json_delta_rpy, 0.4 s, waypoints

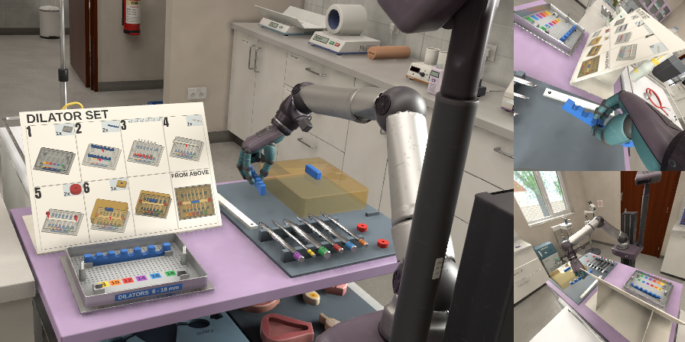R 667 4 82, 0 -1 -100, 28 96 0, 7, tips 15 37 124, 24 59 125, 7 59 125, -10 40 59, -21 40 54. Base. Camera -605 758 679, 80 -47 -36, -48 -87 8

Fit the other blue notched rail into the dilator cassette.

{"arm": {"position": {"x": -73.5, "y": 82.7, "z": 7.2}, "rotation": {"roll": -0.1, "pitch": 0.0, "yaw": -17.9}, "grip": 0.00, "thumb": {"thumb_x": 1.6, "thumb_y": 13.8, "thumb_z": -5.1}, "index": {"index_x": -1.6, "index_y": -6.4, "index_z": -2.2}, "middle": {"middle_x": -0.8, "middle_y": -6.6, "middle_z": -2.9}, "ring": {"ring_x": 0.0, "ring_y": 1.4, "ring_z": -2.7}, "little": {"little_x": -0.1, "little_y": 1.3, "little_z": -2.0}}, "base": {"forward": -0.1, "left": 0.0, "turn_left": 0.0}}
